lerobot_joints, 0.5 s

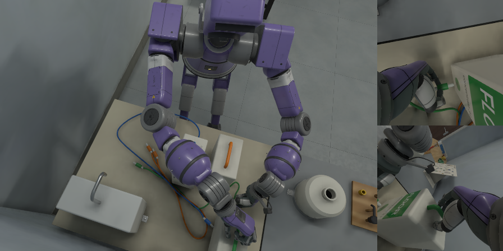R joints 106 0 -62 54 62 -51 -41, 701 131 997, 54 0 -84, 18 98 12, 31, tips 14 24 125, 24 70 126, 6 70 125, -10 40 66. L joints 70 36 -39 86 62 -81 132, 586 141 822, 27 -81 -51, 3 -53 85, 2, tips 16 -34 106, 19 -57 108, 6 -45 63, -10 -44 56. Torso joints 393. Base. Camera 718 -67 1840, -41 0 -91, -12 99 5
{"right_j1.pos": 106.5, "right_j2.pos": -0.3, "right_j3.pos": -62.1, "right_j4.pos": 53.7, "right_j5.pos": 62.3, "right_j6.pos": -50.6, "right_j7.pos": -41.3, "right_grip.pos": 32, "right_thumb_x.pos": 14.0, "right_thumb_y.pos": 23.9, "right_thumb_z.pos": 124.5, "right_index_x.pos": 24.4, "right_index_y.pos": 69.7, "right_index_z.pos": 125.6, "right_middle_x.pos": 6.3, "right_middle_y.pos": 69.8, "right_middle_z.pos": 125.2, "right_ring_x.pos": -10.2, "right_ring_y.pos": 40.3, "right_ring_z.pos": 66.4, "left_j1.pos": 70.4, "left_j2.pos": 36.0, "left_j3.pos": -39.5, "left_j4.pos": 86.4, "left_j5.pos": 62.3, "left_j6.pos": -81.4, "left_j7.pos": 132.3, "left_grip.pos": 2, "left_thumb_x.pos": 16.5, "left_thumb_y.pos": -33.9, "left_thumb_z.pos": 106.2, "left_index_x.pos": 18.8, "left_index_y.pos": -57.5, "left_index_z.pos": 107.6, "left_middle_x.pos": 6.2, "left_middle_y.pos": -44.7, "left_middle_z.pos": 62.5, "left_ring_x.pos": -10.2, "left_ring_y.pos": -43.6, "left_ring_z.pos": 55.7, "t1.pos": 392.9, "forward.pos": 0.0, "left.pos": 0.0, "turn_left.pos": 0.0}

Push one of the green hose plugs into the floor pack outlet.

{"right_j1.pos": 105.7, "right_j2.pos": -0.7, "right_j3.pos": -62.1, "right_j4.pos": 52.3, "right_j5.pos": 62.8, "right_j6.pos": -49.9, "right_j7.pos": -42.4, "right_grip.pos": 33, "right_thumb_x.pos": 23.9, "right_thumb_y.pos": 23.5, "right_thumb_z.pos": 125.1, "right_index_x.pos": 24.6, "right_index_y.pos": 71.6, "right_index_z.pos": 125.3, "right_middle_x.pos": 6.3, "right_middle_y.pos": 70.0, "right_middle_z.pos": 125.2, "right_ring_x.pos": -10.2, "right_ring_y.pos": 40.4, "right_ring_z.pos": 66.0, "left_j1.pos": 72.0, "left_j2.pos": 34.4, "left_j3.pos": -39.8, "left_j4.pos": 83.1, "left_j5.pos": 62.1, "left_j6.pos": -81.3, "left_j7.pos": 131.0, "left_grip.pos": 0, "left_thumb_x.pos": 20.3, "left_thumb_y.pos": -54.6, "left_thumb_z.pos": 93.3, "left_index_x.pos": 22.6, "left_index_y.pos": -37.9, "left_index_z.pos": 94.5, "left_middle_x.pos": 6.2, "left_middle_y.pos": -44.7, "left_middle_z.pos": 62.4, "left_ring_x.pos": -10.2, "left_ring_y.pos": -43.6, "left_ring_z.pos": 55.7, "t1.pos": 392.5, "forward.pos": -0.1, "left.pos": 0.0, "turn_left.pos": 0.0}
